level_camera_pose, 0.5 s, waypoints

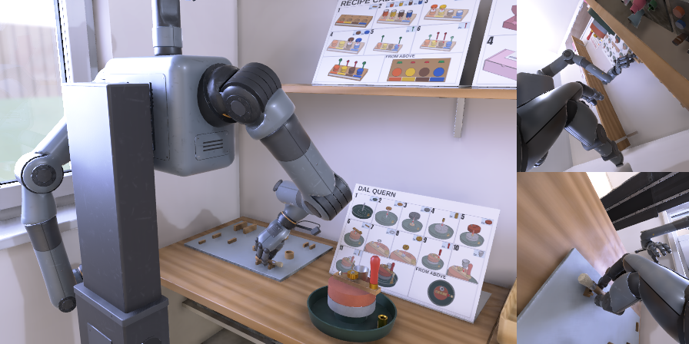R 24 580 1245, -20 88 42, -76 13 -63, 0, tips 16 34 123, 24 54 124, 6 44 66, -13 40 59. L -373 500 1178, 33 -32 89, -89 22 41, 96, tips 17 13 122, 29 -106 123, 6 -107 125, -18 -107 121. Base. Camera 614, 0 23 97, 100 0 0
R506645561480588542424513437000t500500500i500500500m500500500r500500500 L407625544533468589411522541096t500500500i500500500m500500500r500500500 B500500500

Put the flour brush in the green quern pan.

R508631560480589541422511438000t503518494i499483492m500500498r500502497
